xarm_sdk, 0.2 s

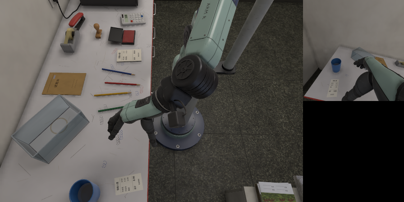R 269 480 1052, 12 41 -90, 98 -16 6, 96, tips 15 -12 123, 21 106 124, 4 106 125, -13 107 122, -28 104 102. Camera 216 632 1529, 1 -49 -87, -100 -2 0
arm.set_servo_cartesian([268.6, 480.2, 1051.6, 176.0, -25.0, 82.4])
arm.set_gripper_position(850)
arm.move_thumb(15.0, -12.0, 123.1)
arm.move_index(21.1, 105.7, 124.2)
arm.move_middle(4.0, 106.3, 125.3)
arm.move_ring(-12.5, 106.7, 121.6)
arm.move_little(-28.1, 104.4, 102.2)

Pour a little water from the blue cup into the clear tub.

arm.set_servo_cartesian([342.2, 502.4, 1031.1, 178.1, -28.4, 87.7])
